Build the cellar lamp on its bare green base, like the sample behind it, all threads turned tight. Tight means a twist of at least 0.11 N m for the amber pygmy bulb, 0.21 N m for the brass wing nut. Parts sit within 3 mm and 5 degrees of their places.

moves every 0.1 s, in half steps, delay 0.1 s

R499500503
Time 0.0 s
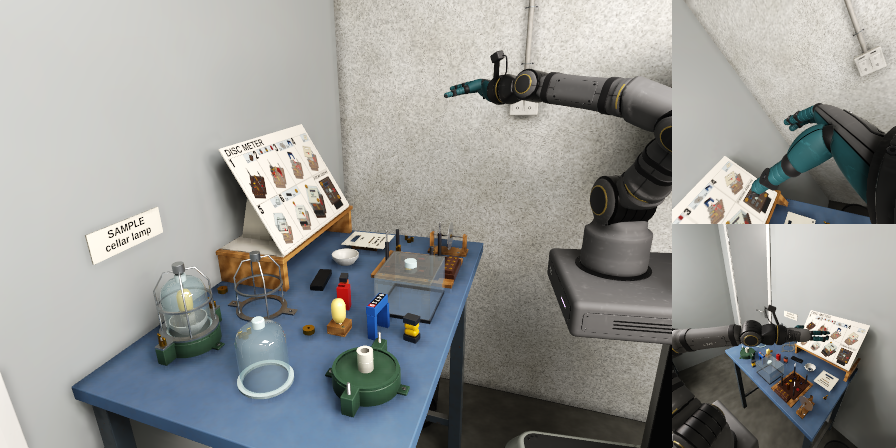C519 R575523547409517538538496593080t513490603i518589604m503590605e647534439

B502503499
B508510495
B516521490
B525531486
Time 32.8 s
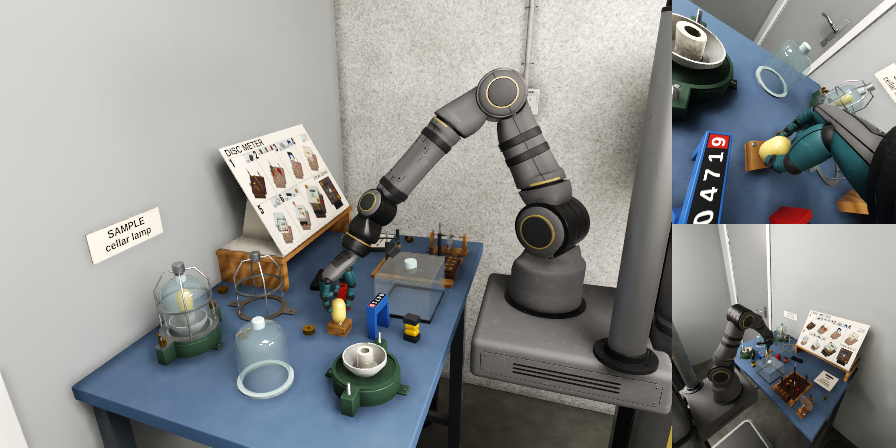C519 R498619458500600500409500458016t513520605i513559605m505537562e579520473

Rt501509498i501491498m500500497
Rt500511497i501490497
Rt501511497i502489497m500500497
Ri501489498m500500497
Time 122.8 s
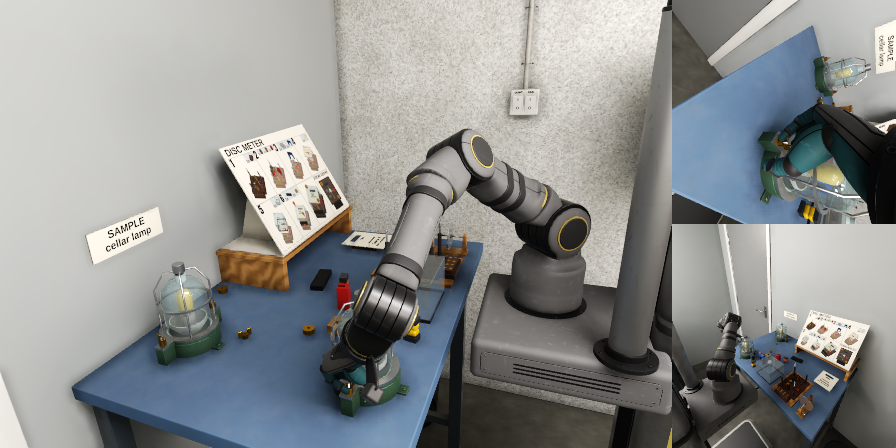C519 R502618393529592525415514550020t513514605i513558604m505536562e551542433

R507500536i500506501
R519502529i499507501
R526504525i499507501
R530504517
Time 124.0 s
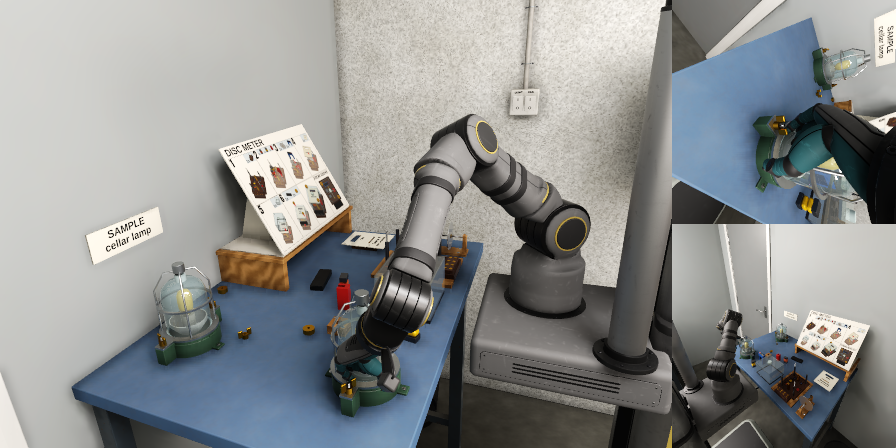C519 R509619398529592525415513551027t513514605i511571605m505536562e554537437

R507498495i502487499
Ri502486499
Ri502485499
R506498494498504501500i502484499e494506500
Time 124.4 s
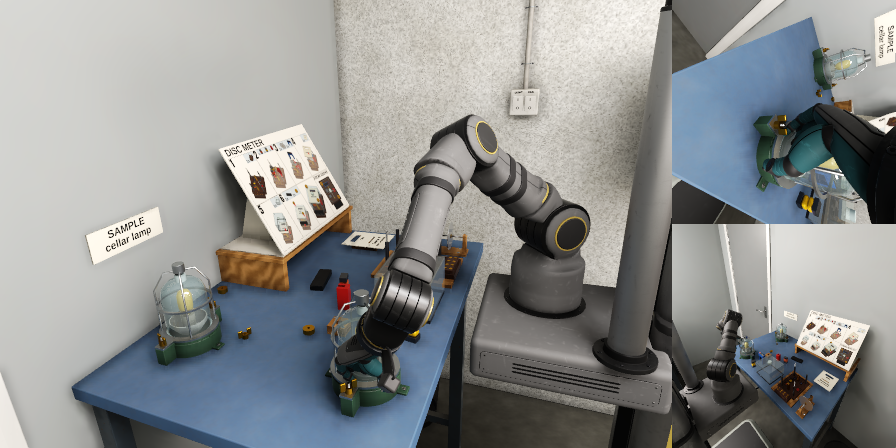C519 R509619398529592525415513551026t513514605i511570605m505536562e554537436

R506498487494518502500i502484498
R506498481493530505500i503484498
R506498475490540508500i503483498
R506498470490542508500i503482498
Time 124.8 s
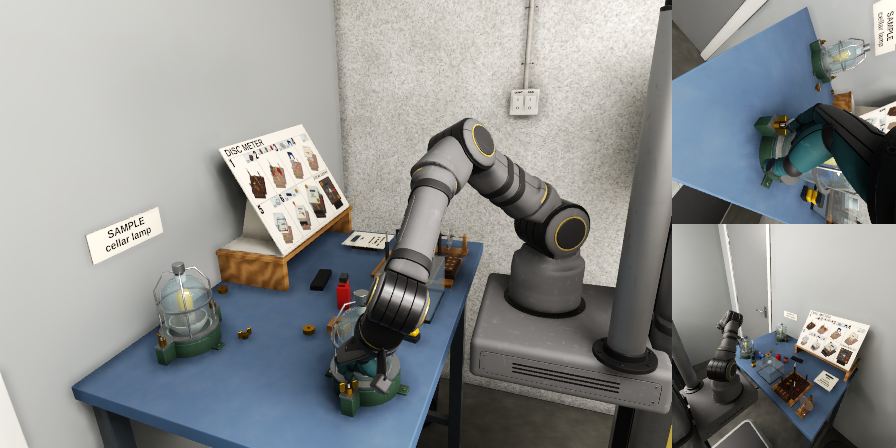C519 R509619396530593519422513561026t513514605i511569605m505536562e552539436

R504498464490544508500i503481497
R502496459490542508500
R498498454489542510500i505478497
R496496455490536508500i505474497
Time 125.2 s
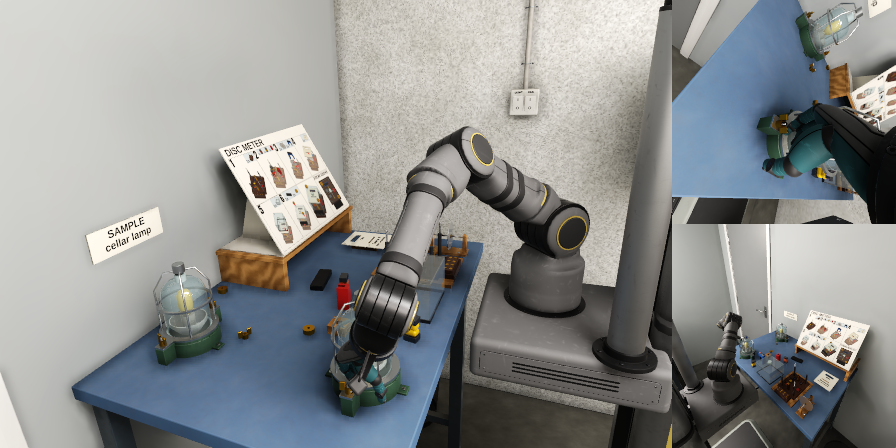C519 R508619393529595507440512579029t513514605i510575605m505536562e551542432

R498498460492524507500i506471496
Ri506467496
Ri506463495
Ri507461494
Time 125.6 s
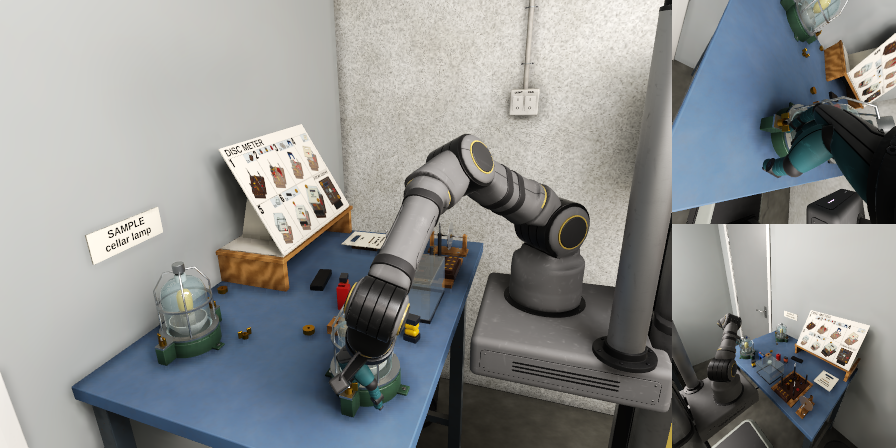C519 R508619391527596501450512586030t513514605i510578604m505536562e551544431

Ri507459492
Ri507457491
R501498478i507456491
R502498493
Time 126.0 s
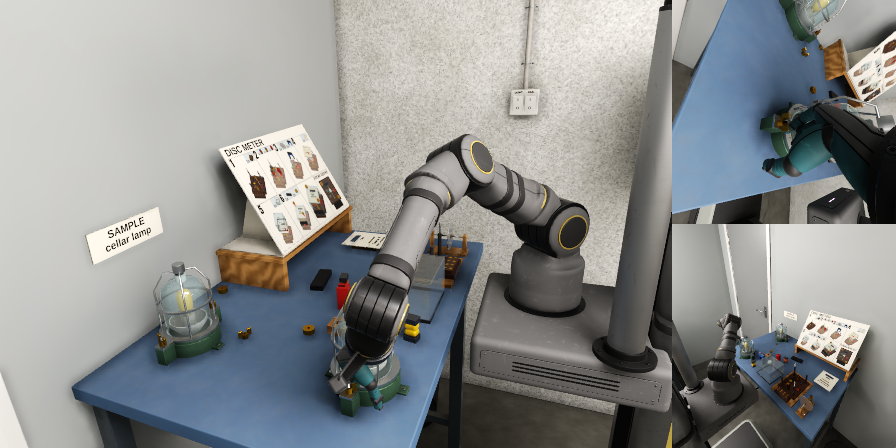C519 R508619391527596501451512586029t513514605i510576604m505536562e551544431

R501488502
R499470503i506460490
R495452498
R490440491
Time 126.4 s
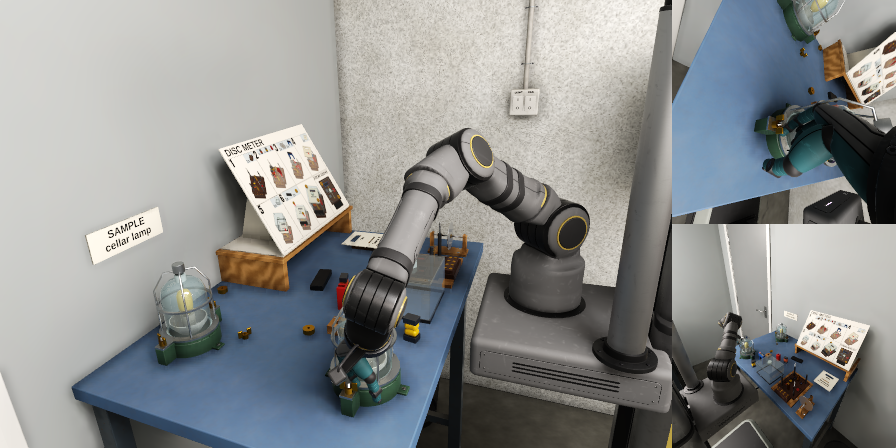C519 R508616394527596501450513586023t513514605i515562606m505537562e552541433

R488444485
R492464495i499503501
Ri497524508
Ri497526508
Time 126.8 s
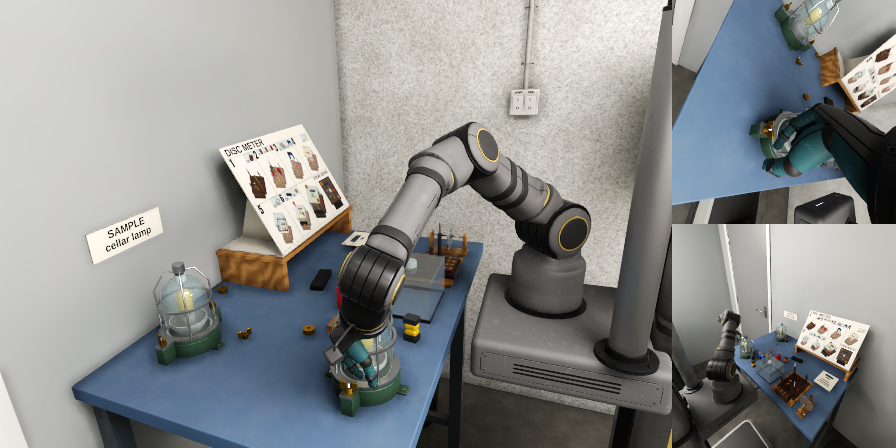C519 R506609392527596501448514584015t513514605i517547602m505537562e553539433

Ri497517504
Ri498508501
hold
hold
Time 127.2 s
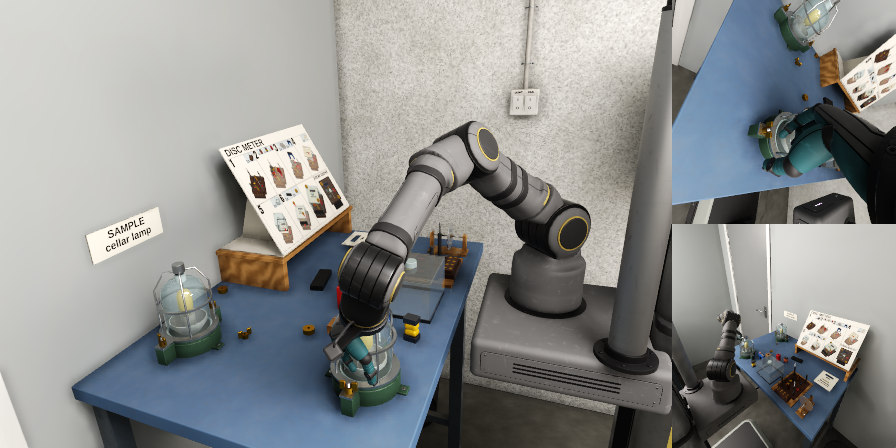C519 R506609392526596501448514584023t513514605i513564606m505537562e553539433

R479500514499500503500t500504500i499499500e491506510
R456500525498500507500t500512498i500490498m500500499
R424500543496502512500t500504500i500498500m500500501
R401498555495502515500t500505499i500495499m500500501
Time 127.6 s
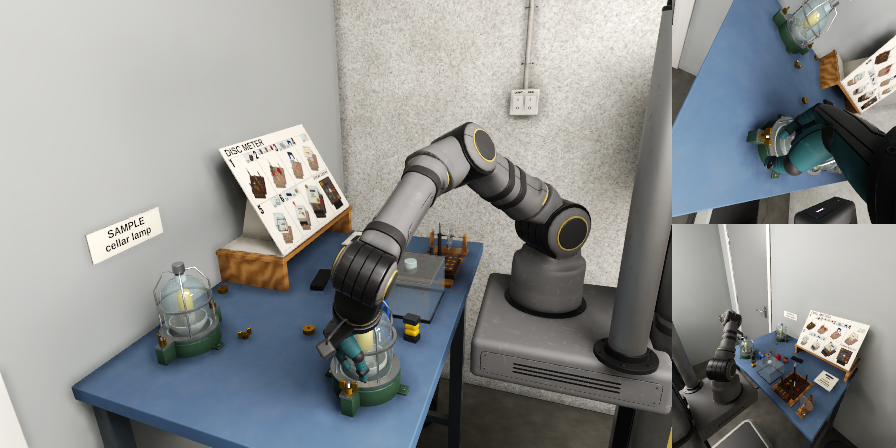C519 R500609395524597500448513584013t513521604i513559605m505536562e552540435

R385498565494502519500t501514497i501487497m500500498
R379500572494502519500t500502500i500498500m500501500
R379502578495502521500t500495501i500503501m500500501
R385506587495502521500m500500501
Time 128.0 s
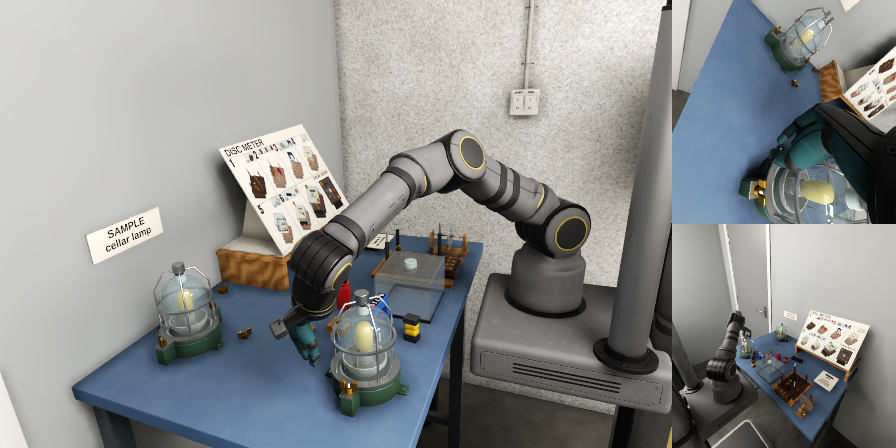C519 R481609405514599497448510585008t513525604i513556605m505537562e548544438

R394510596496502523500e478522538
R405512607496502523500
R419518617496502523500
R430522623495502521500
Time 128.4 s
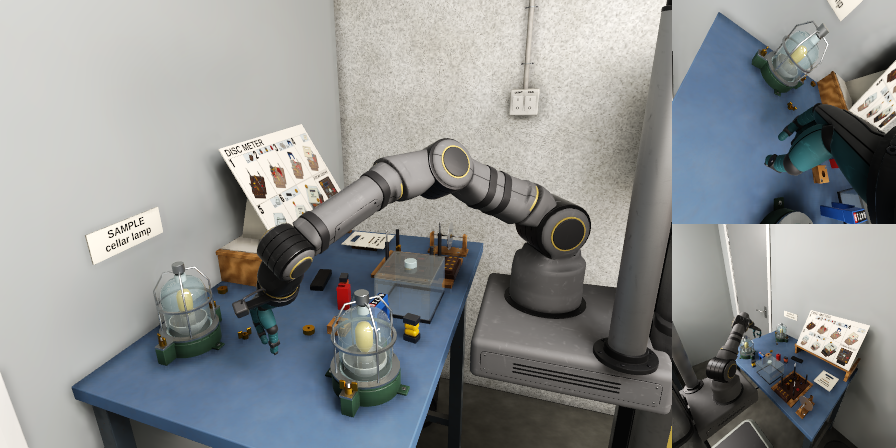C519 R465612421502600494448506585016t513519605i513559605m505537562e545547444

R441526630495502521500
R450528633495502521500
R457530633495502521500
R463528626496502518500
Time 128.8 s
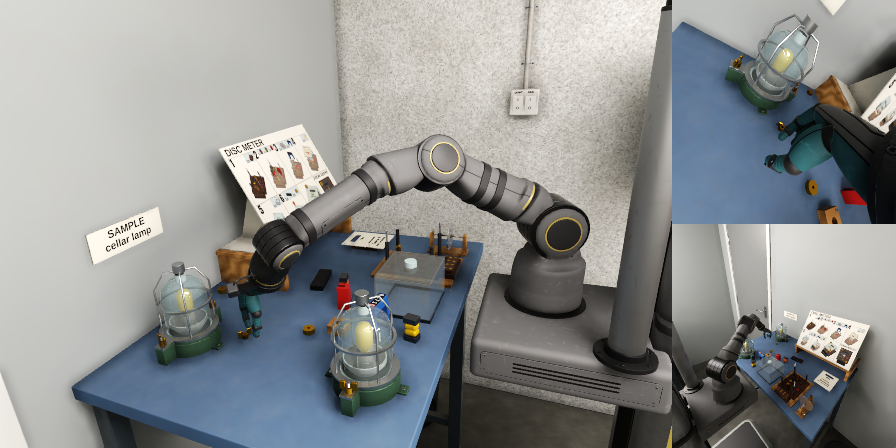C519 R455616442491599491448503585016t513519605i513559605m505537562e544546454

R469524609497502516500e501504551
R477518583498502513500
R487512552
hold
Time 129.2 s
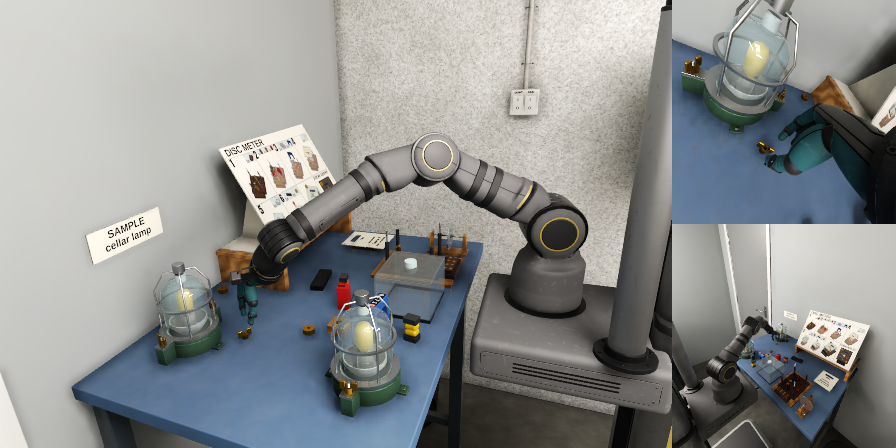C519 R450620457483598490449500586016t513519605i513559605m505537562e544546461

R498500511
R499498504498500501500
hold
hold
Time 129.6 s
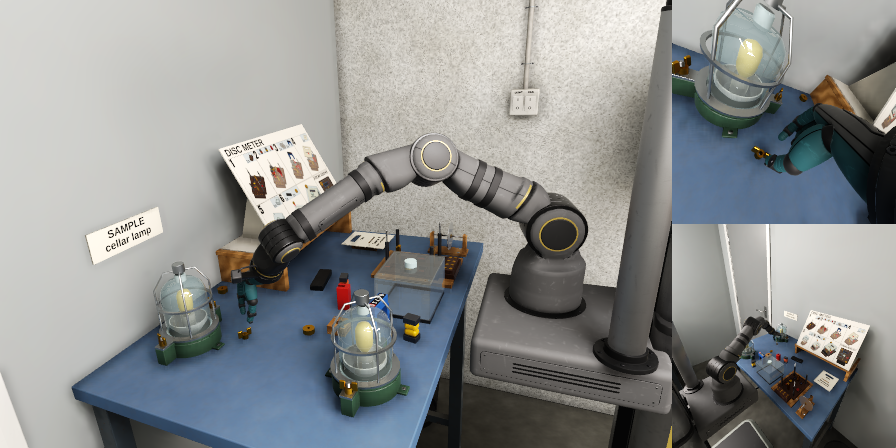C519 R450620458483598490449500586016t513519605i513559605m505537562e545547461

hold
R500504500500494500500
R498510501500488500500
R496520501500480500500
R494528502500474500500
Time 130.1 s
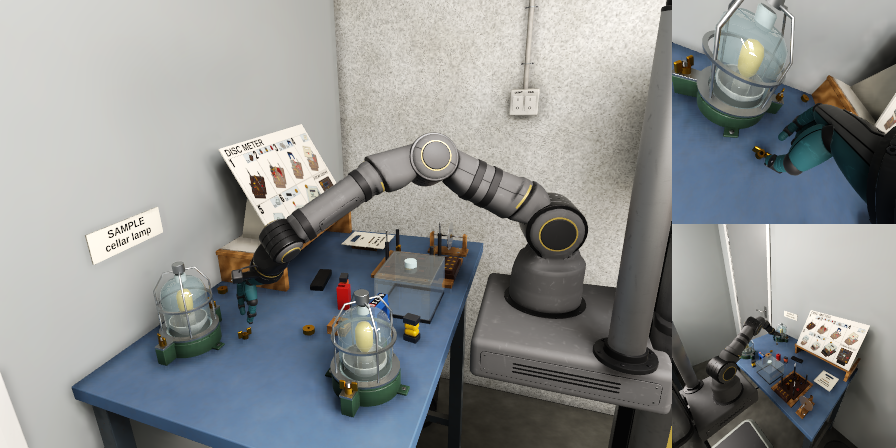C519 R450621458483598489446500584016t513519605i513559605m505537562e545547462

R494536500500472500500
R493540498500476500500t500501500
R493540498500482500500i500499500
R495538498
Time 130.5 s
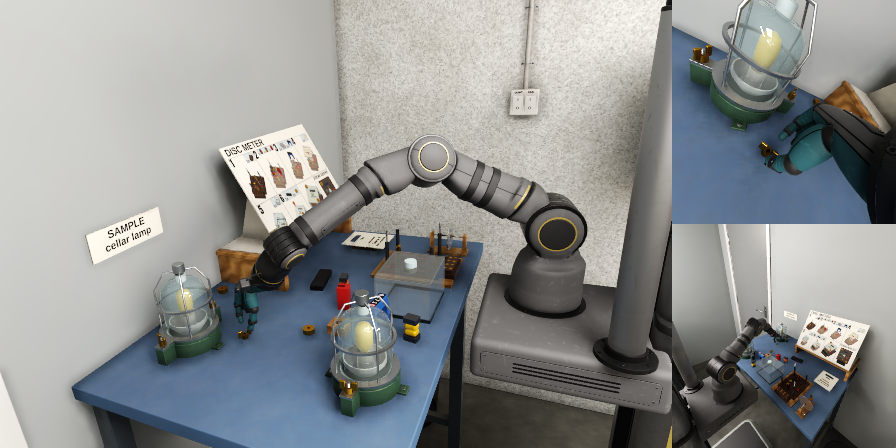C519 R449626457485598487434500576015t513520605i513559605m505537562e544549464

R496526499
hold
hold
hold
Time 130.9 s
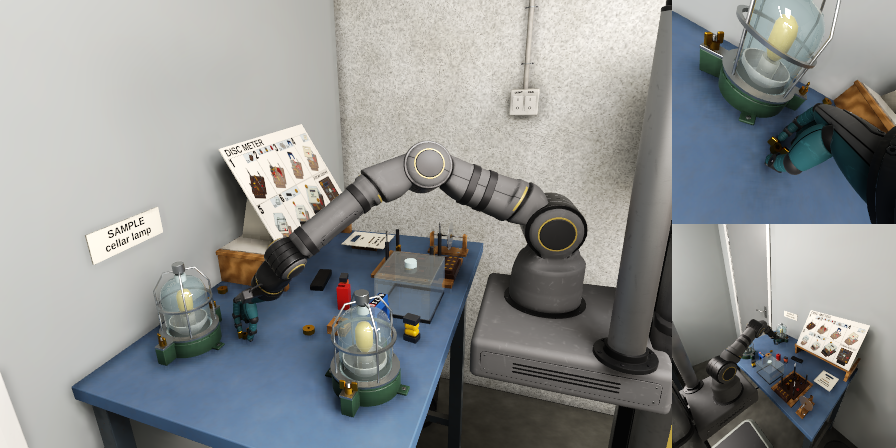C519 R448631457485598486432500573014t513520605i513558605m505537562e543551464

hold
hold
hold
R502500499
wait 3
R501498502t500503500i500498500
Rt500505500i500496500
hold
Rt500504500i500496500
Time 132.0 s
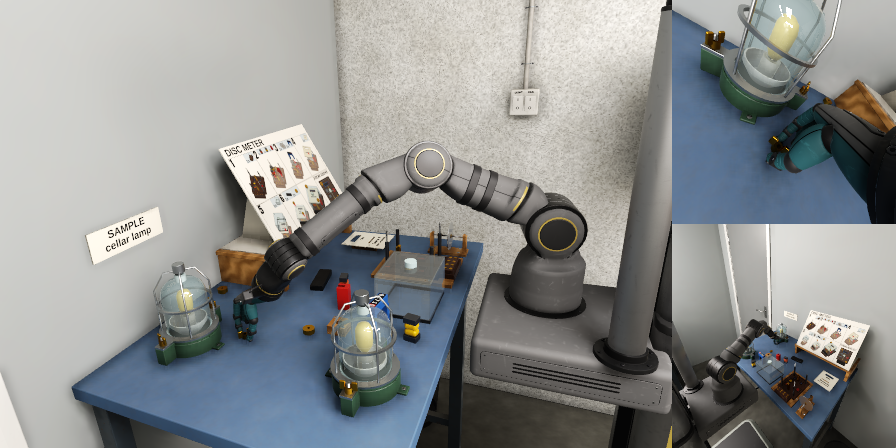C519 R448631457485598486432500574009t513525605i513555605m505536562e543551464

Rt500504500i500496500
Rt500504500i500496500
Rt500504500i500495500
Ri500495500
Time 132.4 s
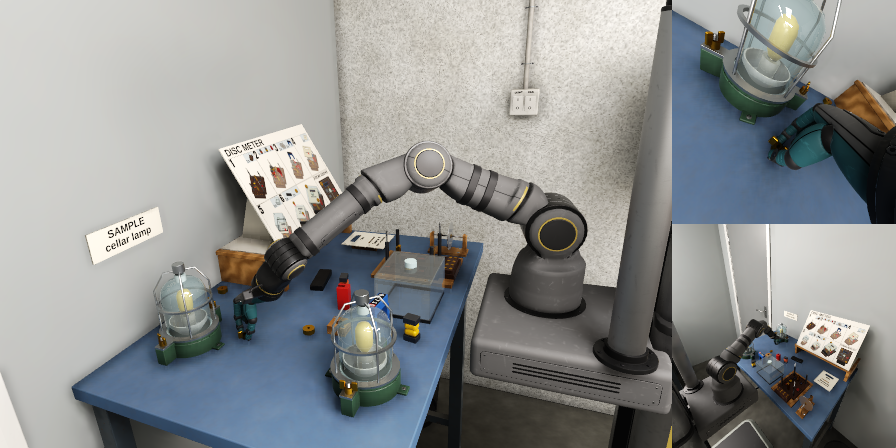C519 R448631457485598486432500574003t513528605i513552606m505536562e543551464

Rt500503499i500497499
Rt500505498i501496498m500500498
Rt500508498i501494498m500500497
hold
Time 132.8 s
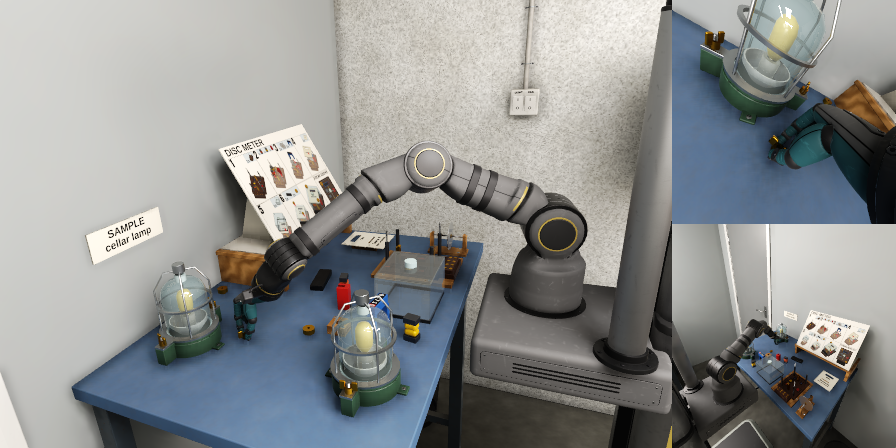C519 R448631457485598486432500574002t513529604i513551605m505537561e543551464

Rm500500497
hold
hold
R501480502
R503462508
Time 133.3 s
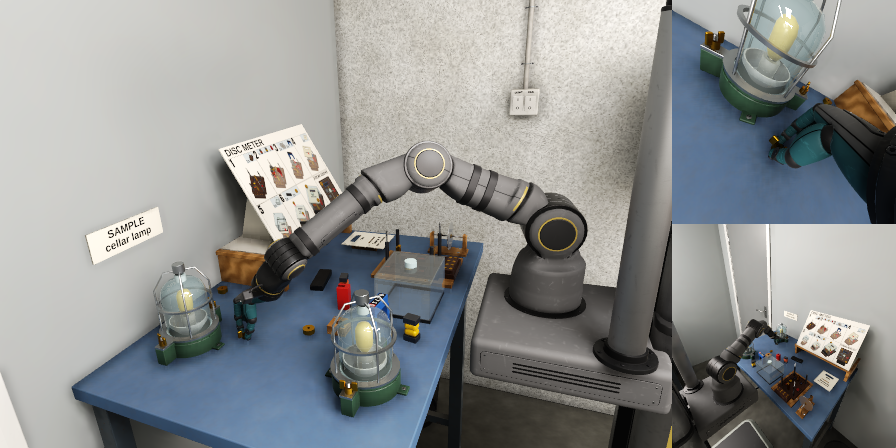C519 R448631457485598486432500574002t513529605i513551606m505537558e543550464

R507448525
R513450546t500505499m500500499
R516458556
R515470552
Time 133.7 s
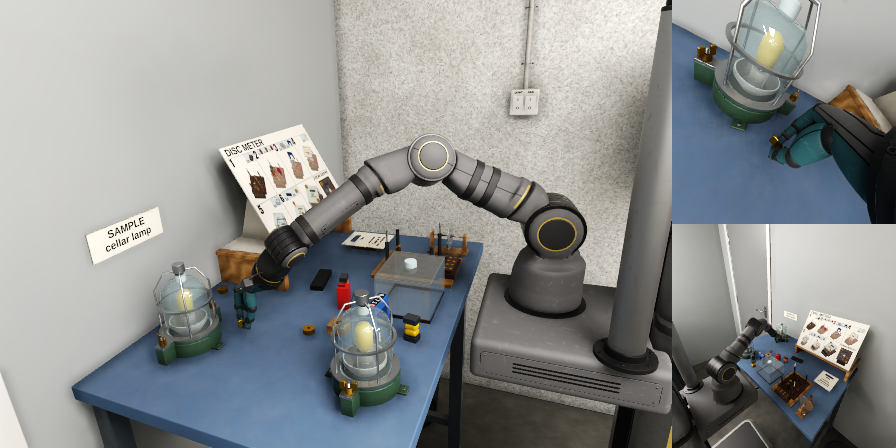C519 R449623461485598486432500574002t513529605i513551606m505537557e546545466

R510482535
R505492519
hold
hold
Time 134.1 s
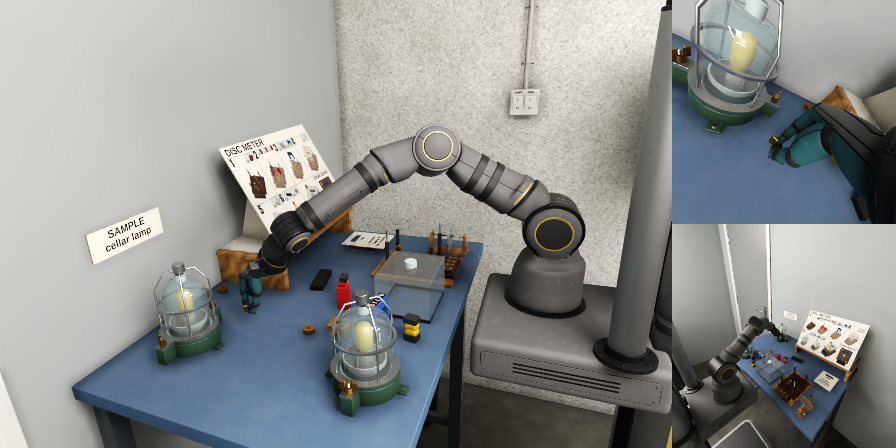C519 R450621466485598486432500574002t513529605i513550606m505537557e548544468

hold
B499499500
B494493500
B484481500
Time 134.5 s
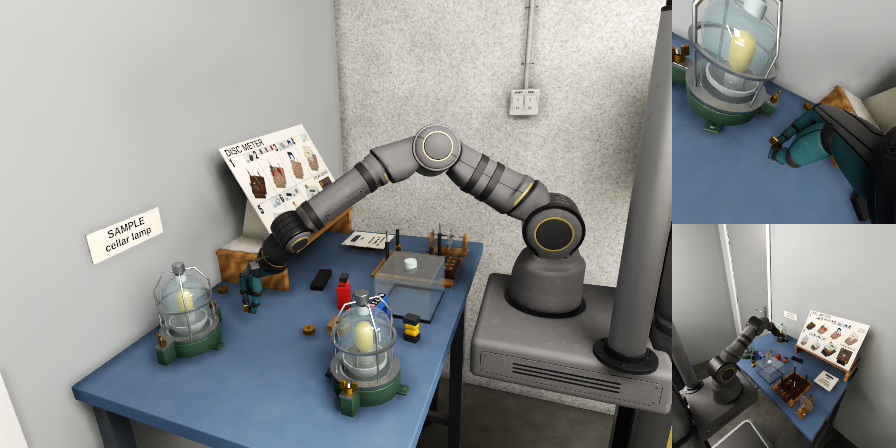C519 R451621467486598486432500574002t513529605i513550606m505537557e549544469

B475470501
B471466501
B474470501
B483481500
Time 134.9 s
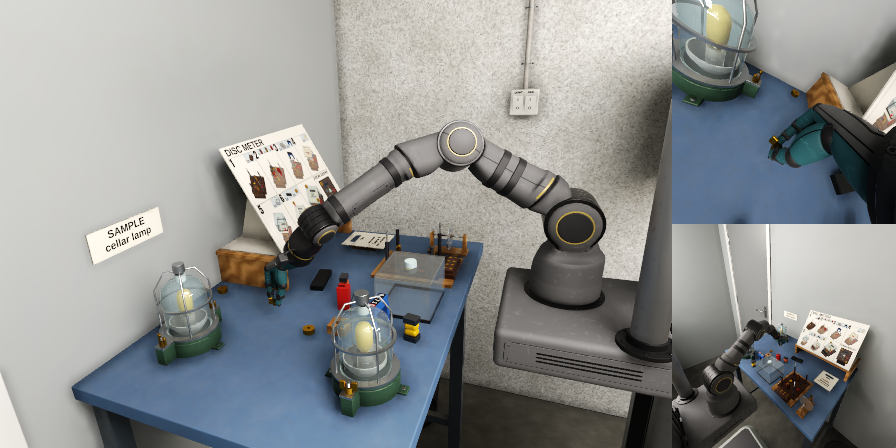C519 R467620474485598486432500573002t513529605i513550606m505537557e564544476

hold
hold
hold
hold
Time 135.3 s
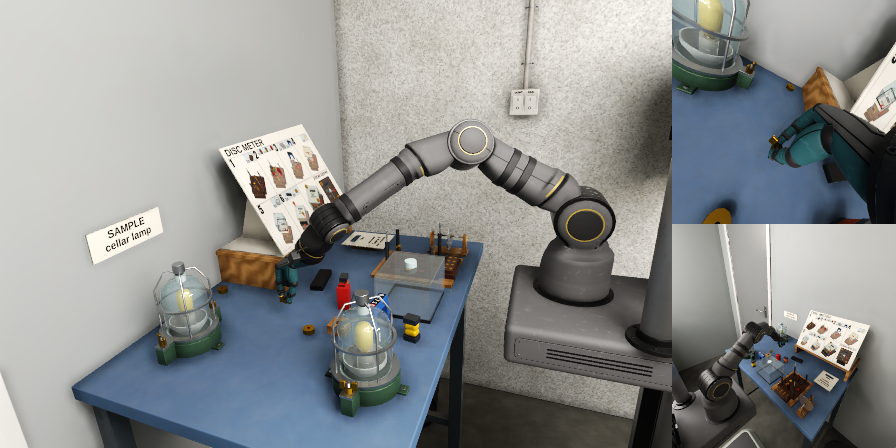C519 R468621474486598486432500573002t513529605i513550606m505537557e566544477

hold
hold
hold
R516488492500496500500
R533474480500492500500
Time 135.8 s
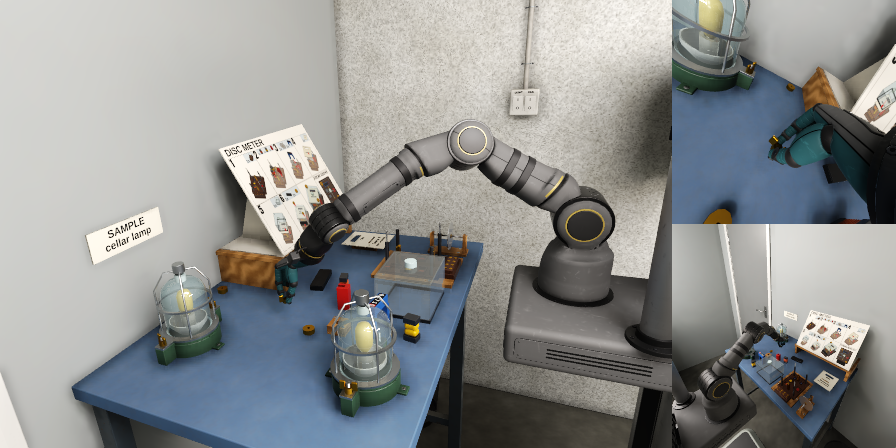C519 R469620474486598486432500573002t513529605i513550606m505537557e566543477

R555456465500486500500
R574444452500482500500
R588440443500478500500
R598440437498478501500
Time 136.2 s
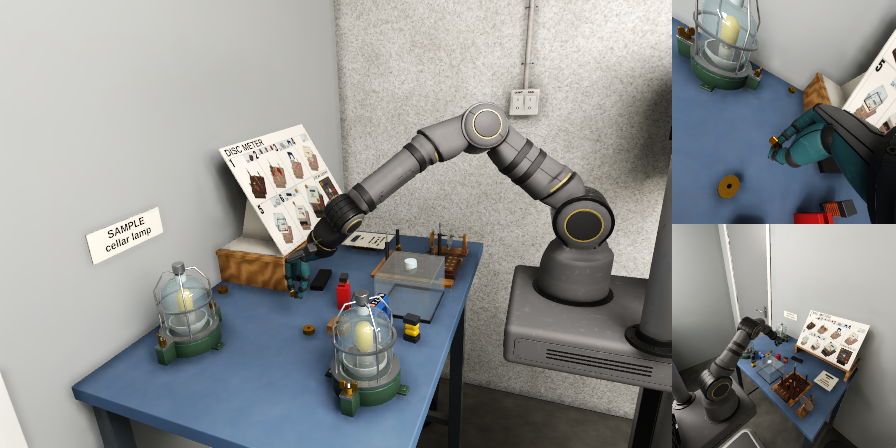C519 R479613468486598485426500567002t513529605i513550606m505537557e575532475

R605450432497476499500
R609460431499476498500
R610474428499474498500
R612486427500474500500t501507498
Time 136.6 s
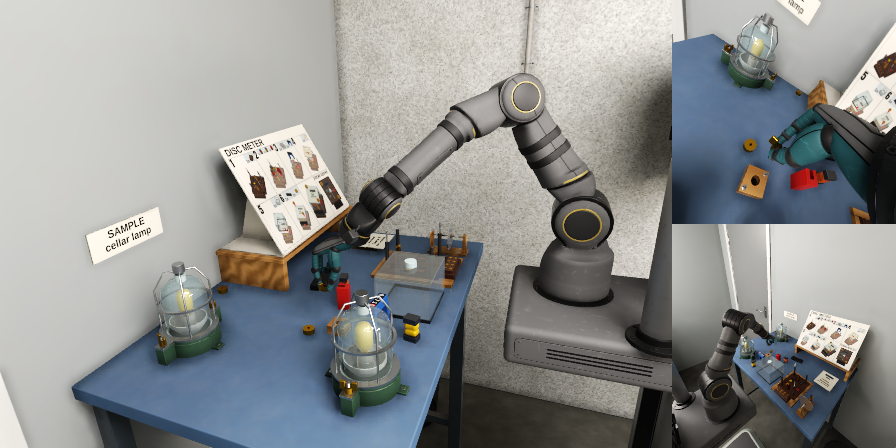C519 R496606456488598483417500556002t513529605i513550606m505537557e590521471

R608498429500476500500
R603506433499478498500
R586510443499482498500
R565512457499486498500
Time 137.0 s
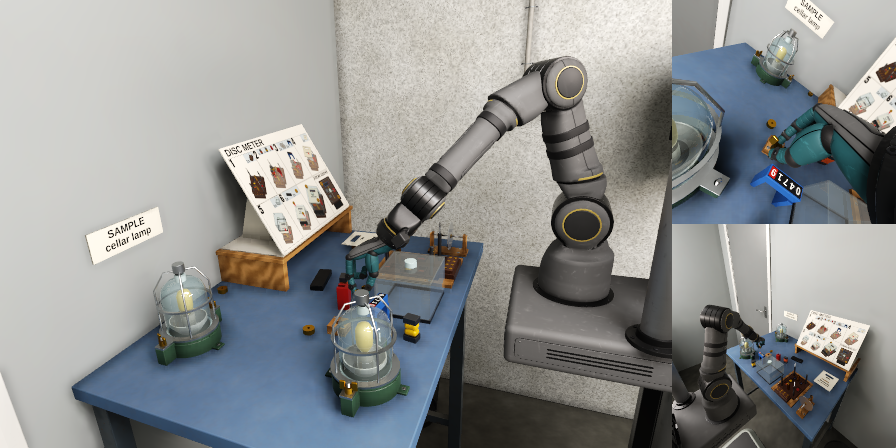C519 R513606445490598482411499545002t513529605i513550606m505537557e603516464

R540508475
hold
hold
hold
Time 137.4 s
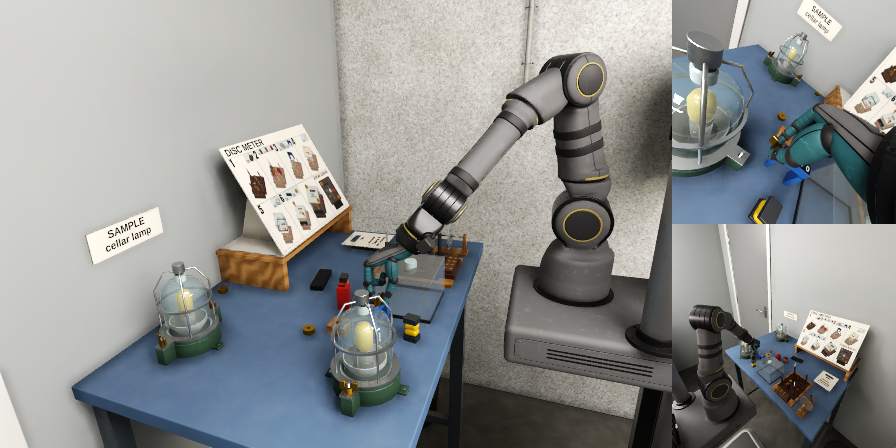C519 R518607442491598482409500542002t513529605i513550606m505537557e607515462

hold
hold
hold
R499500503
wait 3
R491502486
R486508473
